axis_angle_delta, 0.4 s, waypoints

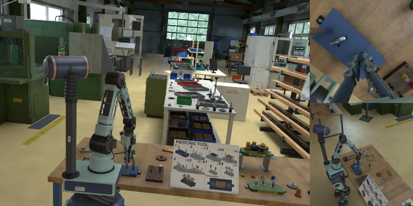R 332 -109 83, 0 0 -100, 85 -53 0, 9. Base. Camera -1385 -309 906, 97 3 -23, 4 -100 8

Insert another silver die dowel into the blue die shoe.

position: 0.2 -0.2 -0.5; rotation: -0.90 -0.43 -0.01 0.5; gripper: 0.0
base: 0.0 0.0 0.0
